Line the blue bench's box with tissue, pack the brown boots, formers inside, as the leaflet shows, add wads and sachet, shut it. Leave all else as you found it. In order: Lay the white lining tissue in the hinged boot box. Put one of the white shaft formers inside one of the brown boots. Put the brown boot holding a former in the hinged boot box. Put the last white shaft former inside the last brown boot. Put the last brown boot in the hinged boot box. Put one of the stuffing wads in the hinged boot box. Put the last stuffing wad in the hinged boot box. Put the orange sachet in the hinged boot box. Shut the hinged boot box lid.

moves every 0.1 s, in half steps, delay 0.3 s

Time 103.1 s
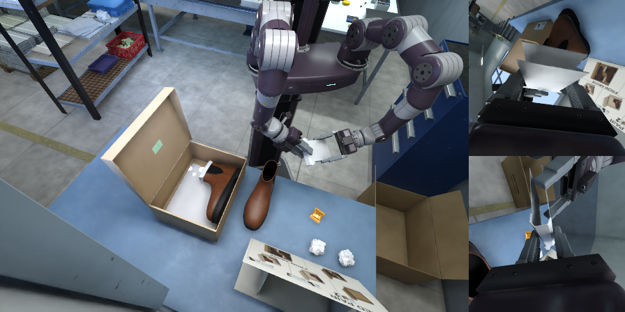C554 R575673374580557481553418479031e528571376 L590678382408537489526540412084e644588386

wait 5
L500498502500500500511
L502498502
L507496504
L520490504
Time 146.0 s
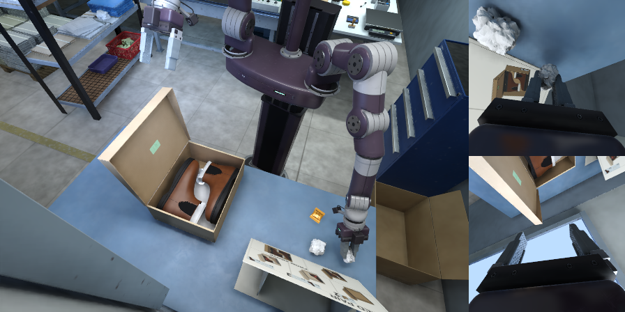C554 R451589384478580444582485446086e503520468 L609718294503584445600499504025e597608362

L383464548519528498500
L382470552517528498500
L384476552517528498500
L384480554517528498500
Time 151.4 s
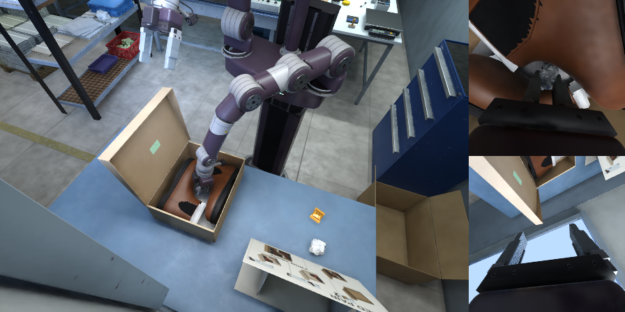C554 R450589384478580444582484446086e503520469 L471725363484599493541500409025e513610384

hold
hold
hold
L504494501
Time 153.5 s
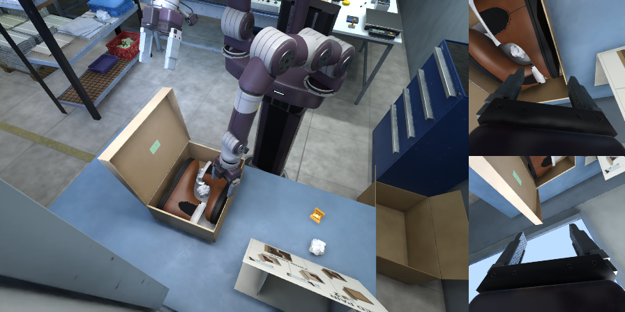C554 R450589384478580444582484446086e503520469 L500691345483597485567500425086e530570369

L617530442489464504500
L616530446489464504500
L616530448487464503500
Re498502498 L617530450485464501500e571538448
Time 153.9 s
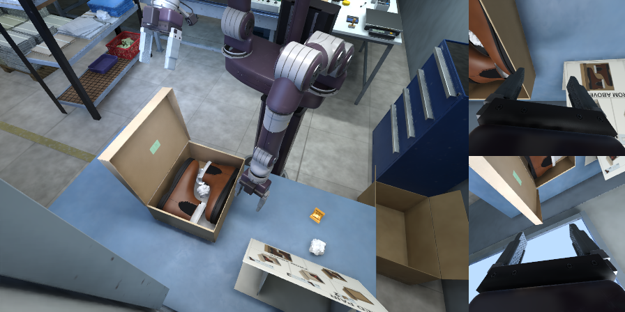C554 R450589384478580444582484446086e503520469 L521696333483596477582500442086e540573359

L617528450484464500500
L619532454483462502500
L617534452479462502500
L615538454479464502500
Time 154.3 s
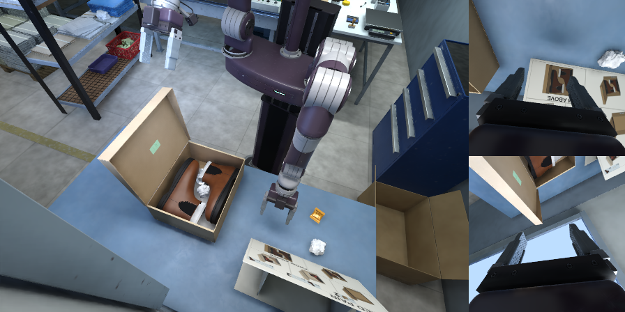C554 R451589384478580444582484446086e503520469 L546702321488593466594499466086e556580347

L606542458479466502500
L590542464479470502500
L562530477485478501500
L533516489492488498500
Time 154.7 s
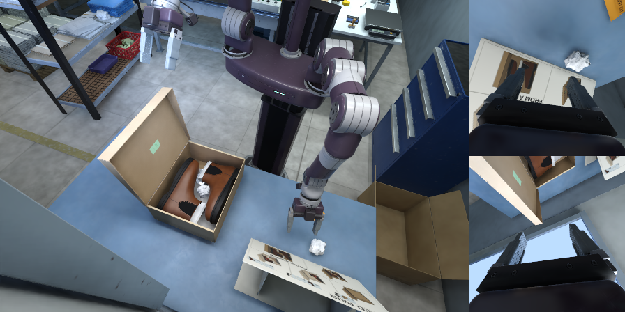C554 R451589384478580444582484446086e503520469 L572710310497588452600499492086e573591340

L513506497
L504500501498498500500
hold
hold
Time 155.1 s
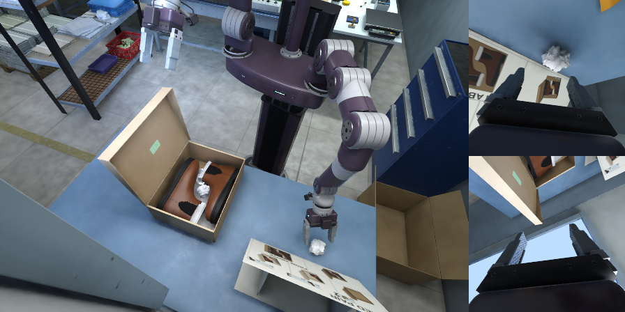C554 R451589384478580444582484446086e503520469 L586717304505582444600500509086e583601339

hold
hold
L497498503
hold
L497496503
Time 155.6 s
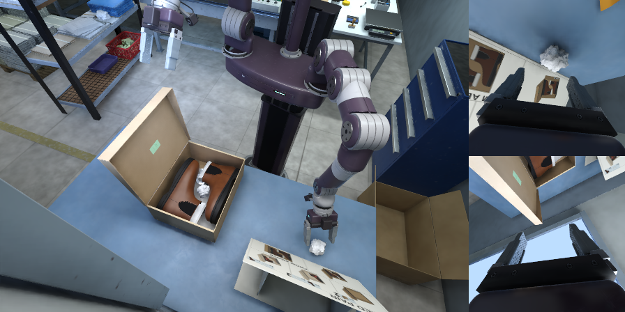C554 R451589384478580444582484446086e503520469 L587718304505582443600500509086e583602339

hold
L500498502
hold
L502498502
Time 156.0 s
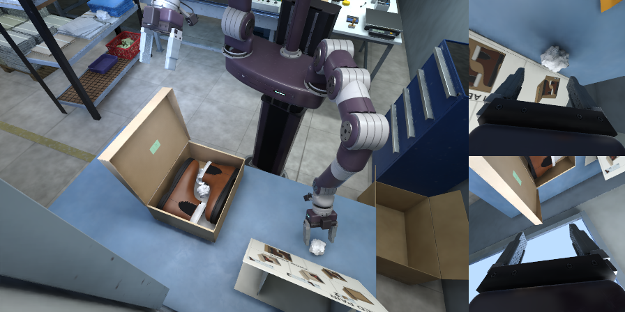C554 R451589384478580444582484446086e503520469 L586718304505582443600500509086e583601339

L503500505
L507506508
L510512508
L511522505
L509534496
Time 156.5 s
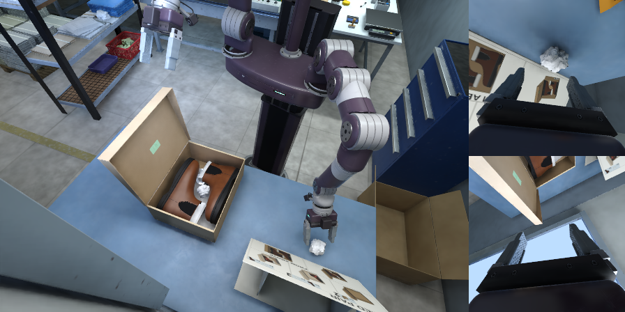C554 R451589384478580444582484446086e503520469 L586718305505582443600500509086e583602339

L506542491
L503542488
L500534490
L501520496
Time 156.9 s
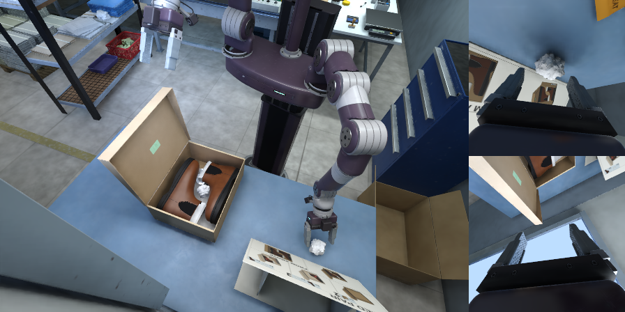C554 R451589384478580444582484446086e503520468 L589726304505582443600500509086e585610340

L500508500
hold
L500498502
L500498502500500500460
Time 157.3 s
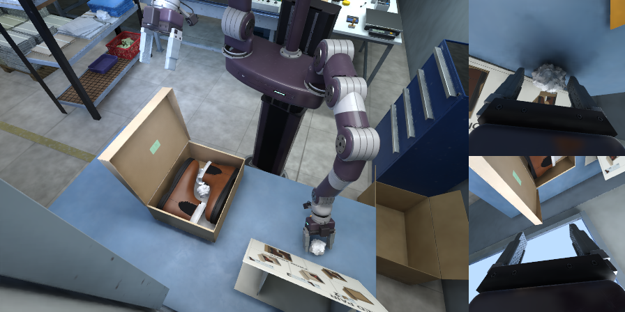C554 R451589384478580444582484446086e503520469 L589732302505582443600500509086e586616341

L500498502500500500460
L500498502498500500460
L500498502498500500490
L499498504500500500490
L500498502500500500490
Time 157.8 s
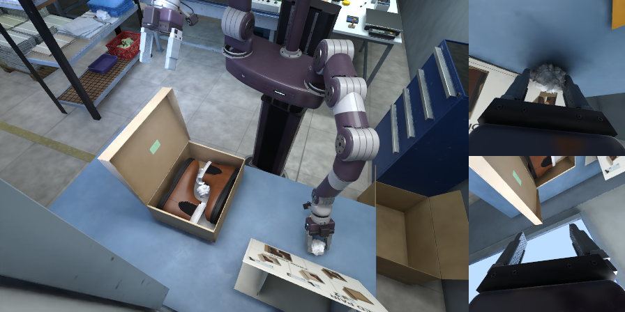C554 R451589384478580444582484446086e503520468 L589732302505582443600500509047e585616341

L500498502500500500490
hold
hold
hold
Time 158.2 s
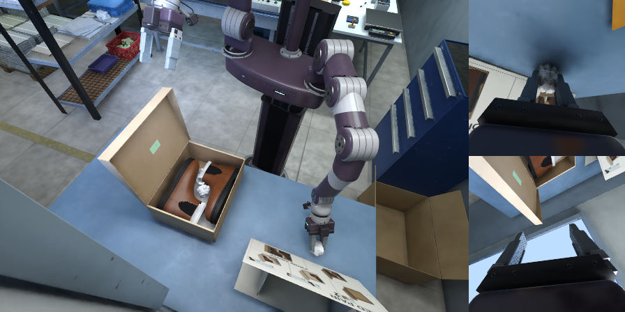C554 R451589384478580444582484446086e503520468 L589732302506582443600500509033e585616341

L502492502
L500480502
L497456503
L490436506500504500500
L467428519504510499500
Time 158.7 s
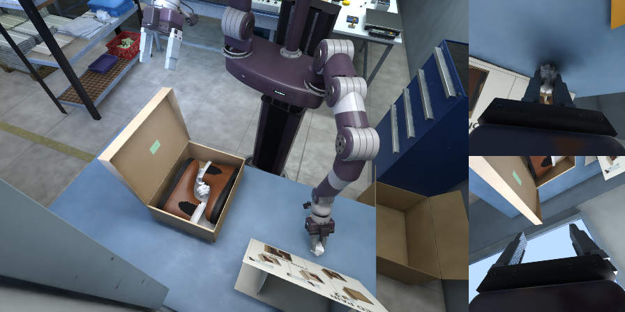C554 R451589384478580444582484446086e503520468 L589730302506582443600500509026e585614341

L443430535507516497500
L424436549509522496500
L409446560509526496500
L403456569509528496500
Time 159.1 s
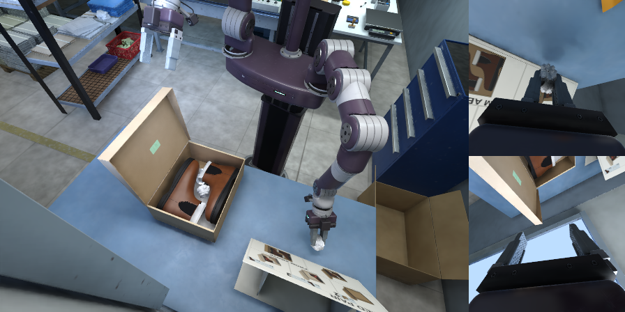C554 R451589384478580444582485446086e503520468 L584718305503583444600499504026e583603339

L402460573509530498500
L402466575509530498500
L401470577509530498500
L401470578508532500500
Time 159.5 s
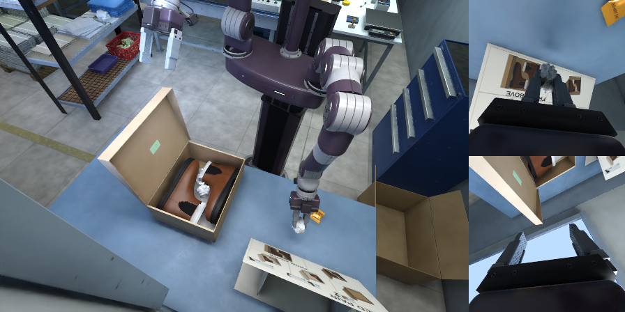C554 R451589384478580444582485446086e503520468 L562706320494587450598496482026e563587344

L403468579506534499500
L404466581504534501500
L406464582504534501500
L408462582503534503500
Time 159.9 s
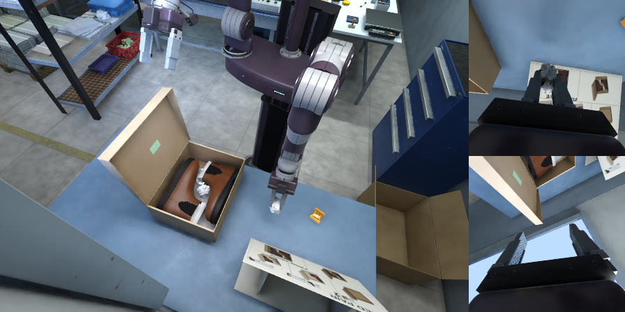C554 R451589384478580444582485446086e503520469 L543700335486589457593496462026e548581351

L410464585502534502500
L409470586501534504500
L409478586501534504500
L409490588501534504500
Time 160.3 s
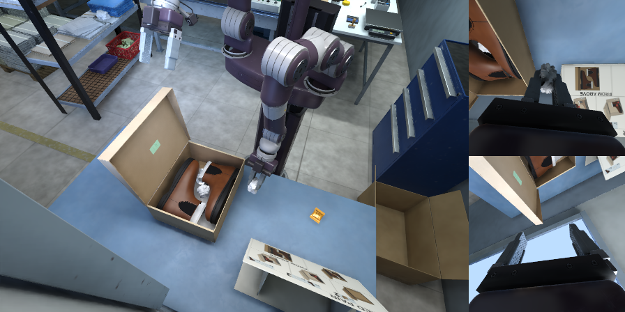C554 R450589384478580444582484446086e503520469 L520691355475590463579497438026e528571371

L409502588501532504500
L416510584501532504500
L426516574501528504500
L452514549501520504500
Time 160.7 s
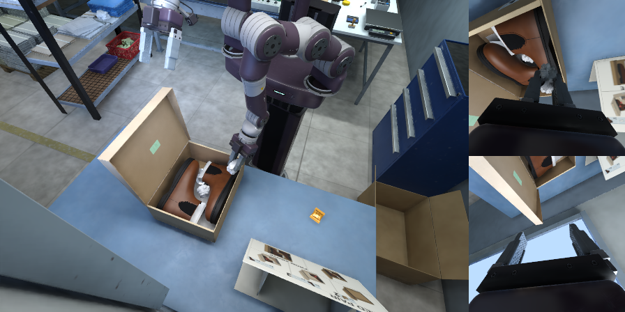C554 R450589384478580444582484446086e503520468 L502689371466589470564498423026e520568385

L476508527502512502500
L491502512
hold
hold
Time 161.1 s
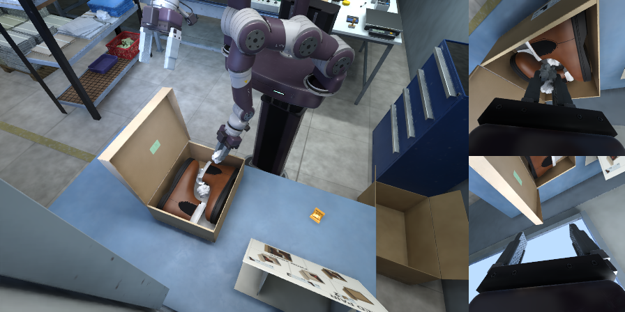C554 R450589385478580444582484446086e503520468 L489692385460588476550499413026e513572398

hold
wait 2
L502500498
L504500499
hold
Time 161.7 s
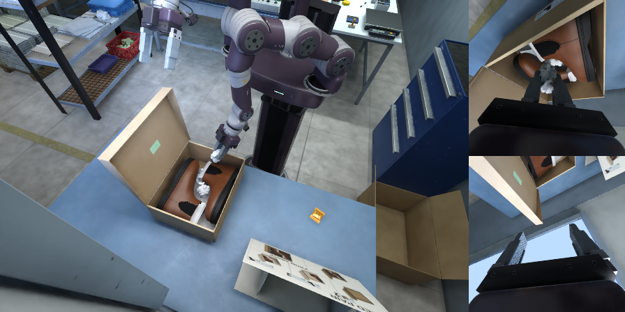C554 R450589385478580444582484446086e503520468 L488692386459588477548500412026e513572399

hold
hold
L500504498
L497516497
L489538494
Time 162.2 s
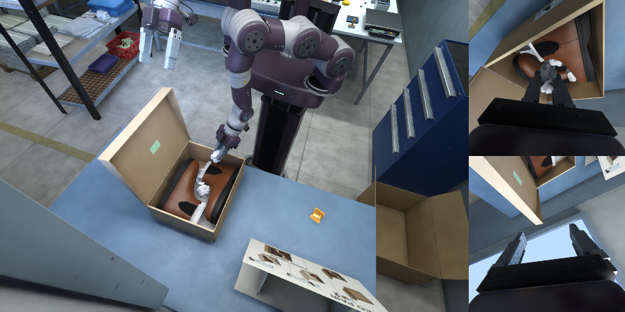C554 R450589384478580444582484446086e503520468 L488692385459588477548500413026e513572399

L484556490
L484564488
L490562492
L497552497
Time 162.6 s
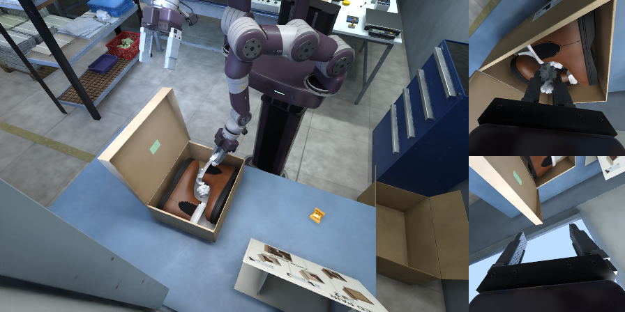C554 R450589384478580444582484446086e503520468 L486699384459588477548500413026e511577398

L500538500
L502522502
L502510502500500502539
hold
